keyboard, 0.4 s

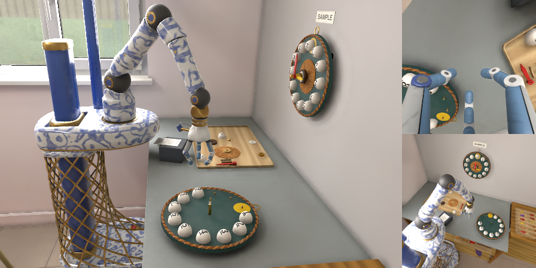R 8 557 1084, 1 100 -1, 86 0 51, 52, tips 0 -35 146, 29 17 146, -29 17 146. Base. Camera 660, 1 38 92, 100 -3 0

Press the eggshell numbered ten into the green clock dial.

> a2 r6 w96 e14 index 1 1 0 middle -1 1 0
